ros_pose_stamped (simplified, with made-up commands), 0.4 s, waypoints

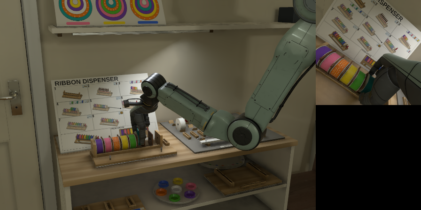R 654 146 63, 0 0 -100, 95 -32 0, 34, tips 20 20 149, 20 91 150, 8 54 76, -13 52 67. Base. Camera -320 851 542, 74 -61 -28, -64 -77 0
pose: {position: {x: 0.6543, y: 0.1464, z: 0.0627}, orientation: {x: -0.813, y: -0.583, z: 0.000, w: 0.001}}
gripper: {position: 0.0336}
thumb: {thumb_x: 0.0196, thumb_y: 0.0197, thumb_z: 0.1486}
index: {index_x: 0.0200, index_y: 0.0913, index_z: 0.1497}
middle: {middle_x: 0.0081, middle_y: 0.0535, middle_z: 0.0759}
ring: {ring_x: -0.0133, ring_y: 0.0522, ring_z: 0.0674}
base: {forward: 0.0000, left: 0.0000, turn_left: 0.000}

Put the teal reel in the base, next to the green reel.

pose: {position: {x: 0.6545, y: 0.1458, z: 0.0505}, orientation: {x: -0.813, y: -0.582, z: -0.001, w: 0.000}}
gripper: {position: 0.0352}
thumb: {thumb_x: 0.0197, thumb_y: 0.0186, thumb_z: 0.1486}
index: {index_x: 0.0200, index_y: 0.0924, index_z: 0.1498}
middle: {middle_x: 0.0081, middle_y: 0.0530, middle_z: 0.0766}
ring: {ring_x: -0.0133, ring_y: 0.0523, ring_z: 0.0675}
base: {forward: 0.0000, left: 0.0000, turn_left: -0.001}
